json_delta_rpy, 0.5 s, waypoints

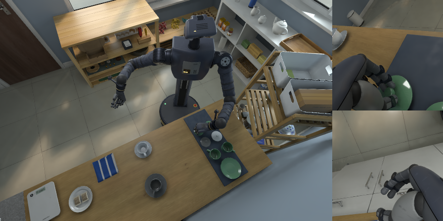R 381 -560 152, 86 -40 -33, -29 14 -95, 24, tips 15 27 125, 23 66 125, 6 67 125, -10 40 66, -21 39 59. L 485 103 37, 0 -1 -100, 6 100 -1, 11, tips 15 -32 124, 21 -57 125, 4 -58 126, -12 -52 121, -27 -54 110. Base. Camera 927 -140 1201, -45 -2 -89, -6 100 1

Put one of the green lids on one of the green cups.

{"right": {"position": {"x": 0.1, "y": 0.1, "z": 0.1}, "grip": 0.26, "index": {"index_x": 0.0, "index_y": -0.3, "index_z": -0.2}, "middle": {"middle_x": 0.0, "middle_y": -0.1, "middle_z": 0.0}, "ring": {"ring_x": 0.0, "ring_y": 0.0, "ring_z": -0.3}, "little": {"little_x": 0.7, "little_y": 0.1, "little_z": -0.5}}, "left": {"position": {"x": 39.5, "y": 17.3, "z": 73.5}, "rotation": {"roll": 0.5, "pitch": -0.1, "yaw": 9.0}, "grip": 0.00, "thumb": {"thumb_x": 1.0, "thumb_y": -13.1, "thumb_z": -3.5}, "index": {"index_x": -1.1, "index_y": 4.8, "index_z": -1.5}, "middle": {"middle_x": 0.0, "middle_y": 5.9, "middle_z": -2.4}, "ring": {"ring_x": 0.0, "ring_y": 0.1, "ring_z": 0.0}, "little": {"little_x": 0.1, "little_y": 0.1, "little_z": 0.0}}, "base": {"forward": 0.1, "left": 0.0, "turn_left": 0.0}}
